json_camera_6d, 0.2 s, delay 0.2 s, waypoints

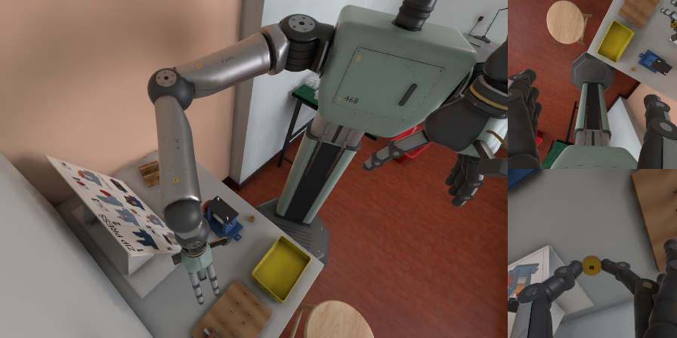R -166 288 700, -12 65 75, 47 71 -53, 21, tips 0 -21 145, 23 88 140, 0 17 146, -23 90 140. L 279 13 414, -12 64 76, -95 -29 9, 126, tips 0 76 145, 23 -74 147, 0 -74 147, -23 -74 147. Base. Camera 1560, 13 -64 -75
{"right": {"position": [-0.166, 0.288, 0.700], "rotation": [0.876, -0.283, 0.390, 0.465, 0.706, -0.534], "gripper": 0.021, "thumb": [0.000, -0.021, 0.145], "index": [0.023, 0.088, 0.140], "middle": [0.000, 0.017, 0.146], "ring": [-0.023, 0.090, 0.140]}, "left": {"position": [0.279, 0.013, 0.414], "rotation": [-0.276, 0.710, -0.649, -0.953, -0.289, 0.089], "gripper": 0.126, "thumb": [0.000, 0.076, 0.145], "index": [0.023, -0.074, 0.147], "middle": [0.000, -0.074, 0.147], "ring": [-0.023, -0.074, 0.147]}, "base": [0.000, 0.000, 0.000]}

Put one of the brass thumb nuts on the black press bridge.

{"right": {"position": [-0.145, 0.247, 0.700], "rotation": [0.447, -0.641, 0.624, 0.887, 0.411, -0.213], "gripper": 0.006, "thumb": [0.000, -0.015, 0.143], "index": [0.023, 0.080, 0.145], "middle": [0.000, 0.009, 0.143], "ring": [-0.023, 0.089, 0.140]}, "left": {"position": [0.280, 0.012, 0.414], "rotation": [-0.275, 0.709, -0.650, -0.953, -0.289, 0.088], "gripper": 0.126, "thumb": [0.000, 0.076, 0.145], "index": [0.023, -0.074, 0.147], "middle": [0.000, -0.074, 0.147], "ring": [-0.023, -0.074, 0.147]}, "base": [0.000, 0.000, 0.000]}
